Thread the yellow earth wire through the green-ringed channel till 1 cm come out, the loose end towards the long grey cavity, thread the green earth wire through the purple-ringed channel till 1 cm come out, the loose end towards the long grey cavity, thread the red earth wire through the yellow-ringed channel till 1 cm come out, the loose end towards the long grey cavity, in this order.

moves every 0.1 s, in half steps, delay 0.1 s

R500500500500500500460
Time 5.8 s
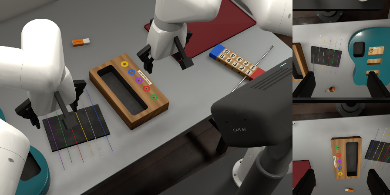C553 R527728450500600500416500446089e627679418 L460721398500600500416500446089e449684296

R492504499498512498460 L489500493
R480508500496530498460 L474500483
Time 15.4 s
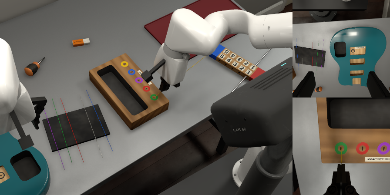C553 R534772464490599493441500581000e629680419 L439721385500600500416500446089e446691285

R478510484
R478508484502500498500
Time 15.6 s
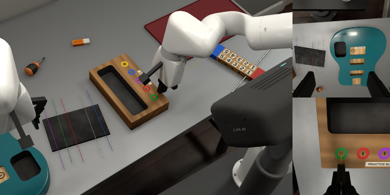C553 R532773463491599493441500581000e627679419 L439721385500600500416500446089e446691285

R480510484
R482506486
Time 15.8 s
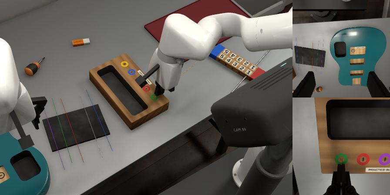C553 R529774461492599494441500580000e625679419 L439721385500600500416500446089e446691285

R489504491
R491502495
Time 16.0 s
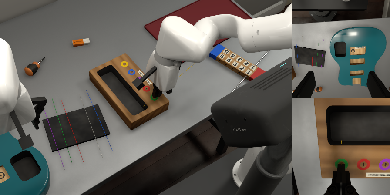C553 R528775460492599494441500581000e623679419 L439721385500600500416500446089e446691285

hold
hold
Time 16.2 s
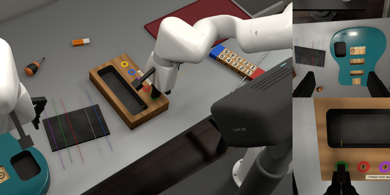C553 R527775459492599494441500581000e623678419 L439721385500600500416500446089e446691285

hold
R500500500500500500516
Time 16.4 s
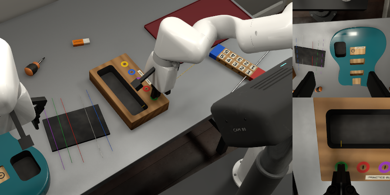C553 R527775459492599494441500581000e623678419 L439721385500600500416500446089e446691285

hold
hold
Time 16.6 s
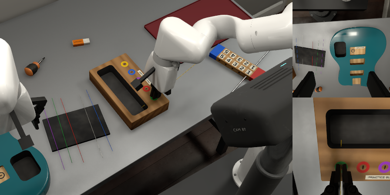C553 R527775459492599494441500581009e623678419 L439721385500600500416500446089e446691285

hold
hold
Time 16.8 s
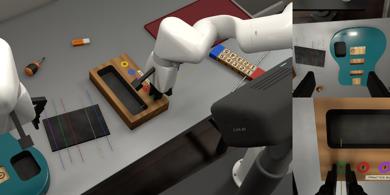C553 R527775459492599494441500581016e623678419 L439721385500600500416500446089e446691285

hold
hold
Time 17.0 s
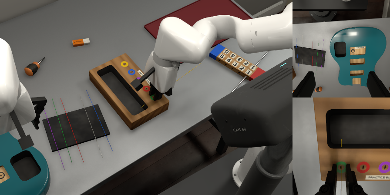C553 R527775459492599494441500581016e623678419 L439721385500600500416500446089e446691285

hold
hold
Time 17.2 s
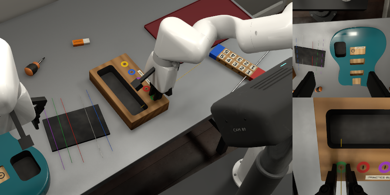C553 R527775459492599494441500581016e623678419 L439721385500600500416500446089e446691285

hold
R486482498498510502500
R465464494496524504500
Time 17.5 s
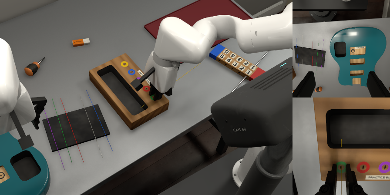C553 R527775459492599494441500581016e623678419 L439721385500600500416500446089e446691285

R430454488495544509500
R407464482495562511500
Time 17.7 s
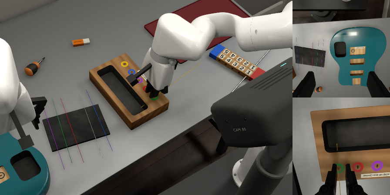C553 R522770459489599494450500586016e622678419 L439721384500600500416500446089e446691285

R391472480496572515500
R391480482498574516500
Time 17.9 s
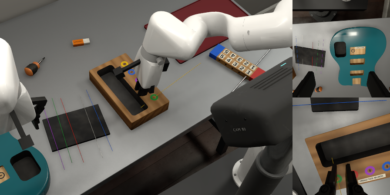C553 R512767457483599495471500596016e617677418 L439721385500600500416500446089e446691285

R392490484498574516500
R389492480502572516500
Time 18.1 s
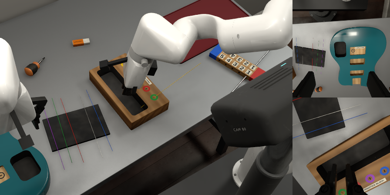C553 R501765455478597499497500600016e611677417 L439721385500600500416500446089e446691285

R391498482504574516500
R390500484506574517500
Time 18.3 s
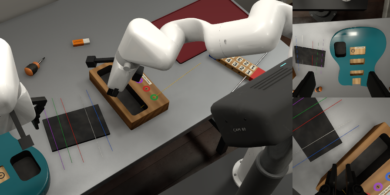C553 R490765453474596506522500598016e604677416 L439721385500600500416500446089e446691285

R392506484508574515500
R392508484510574515500
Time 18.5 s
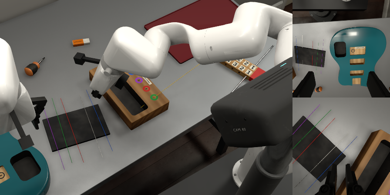C553 R480765452471595515546500589016e596678415 L439721385500600500416500446089e446691285

R391514480512574513500e394534468
R394522484513572511500e386548457
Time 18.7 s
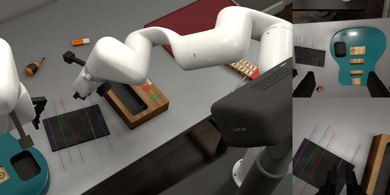C553 R469766449472593525567500574016e587680414 L439721385500600500416500446089e446691285

R404530487515566508500e388560452
R418536489513556507500
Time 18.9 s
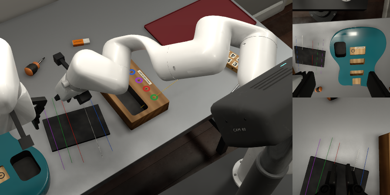C553 R458768448477591535583500555016e576684410 L439721385500600500416500446089e446691285

R449536494509536505500
R473528497506518503500
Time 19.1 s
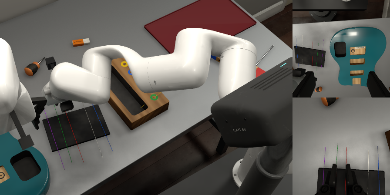C553 R451772447482589542592500539016e565691405 L439721385500600500416500446089e446691285

R492514503
hold
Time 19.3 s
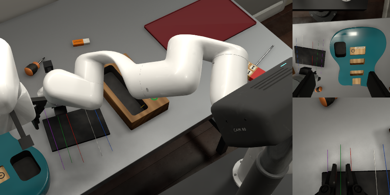C553 R449775447484588544594500535016e561694404 L439721385500600500416500446089e446691285

R500502500500500500500
hold
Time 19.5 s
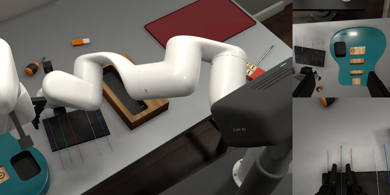C553 R449775447483588544594500535016e560695403 L439721384500600500416500446089e446691285

hold
hold
